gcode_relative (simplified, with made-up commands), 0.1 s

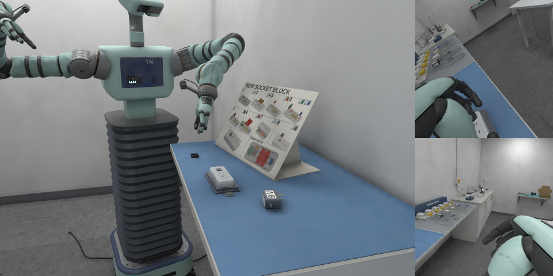R 353 -402 413, 36 60 -72, 93 -33 18, 39, tips 13 4 104, 13 74 105, 6 37 62. L 607 36 147, -6 -27 -96, -98 22 0, 26, tips 13 -13 91, 14 -66 92, 6 -36 63. Base. Camera 1389 -300 373, -87 41 -28, 43 90 -1

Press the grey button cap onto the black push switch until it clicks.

M2
